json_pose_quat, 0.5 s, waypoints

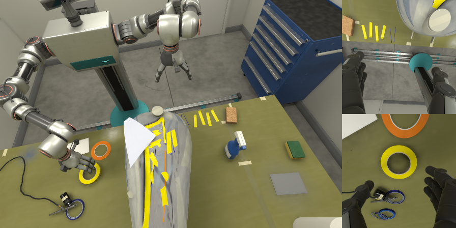R 731 -100 121, 10 -5 -99, 21 98 -3, 101, tips 0 -60 145, 23 59 146, 0 58 146, -23 58 146. L 495 446 391, 0 0 -100, 0 -100 0, 126, tips 0 76 145, 23 -74 147, 0 -74 147, -23 -74 147. Base. Camera 1040 370 952, -53 4 -85, 19 98 -7
{"right": {"position": [0.731, -0.100, 0.121], "rotation": [0.052, 0.104, 0.993, -0.019], "gripper": 0.101, "thumb": [0.000, -0.060, 0.145], "index": [0.023, 0.059, 0.146], "middle": [0.000, 0.058, 0.146], "ring": [-0.023, 0.058, 0.146]}, "left": {"position": [0.495, 0.446, 0.391], "rotation": [0.000, 1.000, 0.000, 0.000], "gripper": 0.126, "thumb": [0.000, 0.076, 0.145], "index": [0.023, -0.074, 0.147], "middle": [0.000, -0.074, 0.147], "ring": [-0.023, -0.074, 0.147]}, "base": [0.000, 0.000, 0.000]}

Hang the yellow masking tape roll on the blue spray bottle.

{"right": {"position": [0.730, -0.099, 0.086], "rotation": [0.021, 0.043, 0.999, -0.009], "gripper": 0.126, "thumb": [0.000, -0.076, 0.145], "index": [0.023, 0.074, 0.147], "middle": [0.000, 0.074, 0.147], "ring": [-0.023, 0.074, 0.147]}}
